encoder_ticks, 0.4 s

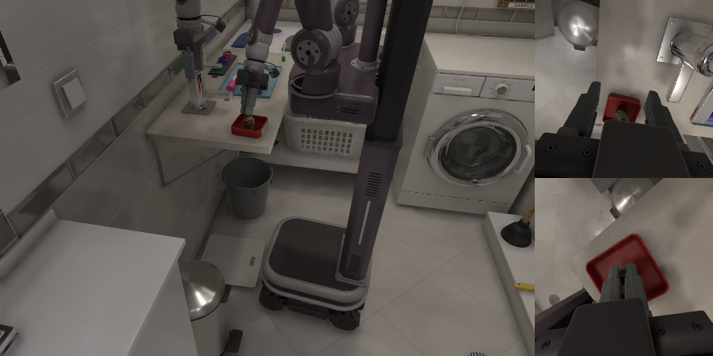R joints -43 -3 71 91 88 16 -109, 280 97 931, 6 43 -90, 92 -37 -11, 9. L joints -10 14 23 98 -1 44 14, 432 128 1057, 1 1 -100, 8 -100 -1, 58. Torso joints 765. Base. Camera -89 1100 1491, 23 -76 -62, -96 -29 1
1562,2013,2861,3079,3044,2229,812,9,1940,2204,2314,3165,2040,2554,2212,58,765,0,0,2048

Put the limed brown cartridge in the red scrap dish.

1565,2018,2850,3088,3035,2234,820,29,1939,2203,2314,3166,2040,2555,2212,58,764,0,0,2048
